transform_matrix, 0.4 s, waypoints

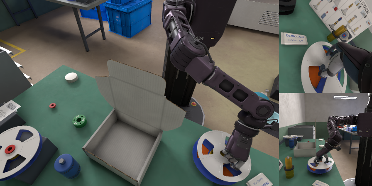R 614 -1 61, -5 -4 -100, 91 -41 -3, 21, tips 13 16 91, 14 62 92, 5 37 55, -8 35 49, -18 34 45. Base. Camera 801 -317 617, -67 0 -74, 1 100 -1
matrix: 0.409 0.911 -0.050 0.614 0.911 -0.411 -0.040 -0.001 -0.057 -0.029 -0.998 0.061; gripper: 0.021; thumb: 0.013 0.016 0.091; index: 0.014 0.062 0.092; middle: 0.005 0.037 0.055; ring: -0.008 0.035 0.049; little: -0.018 0.034 0.045
base: 0.000 0.000 0.000

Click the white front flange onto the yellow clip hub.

matrix: 0.422 0.906 -0.037 0.620 0.905 -0.424 -0.043 -0.002 -0.055 -0.016 -0.998 0.056; gripper: 0.006; thumb: 0.014 0.021 0.090; index: 0.015 0.057 0.090; middle: 0.005 0.037 0.056; ring: -0.008 0.035 0.050
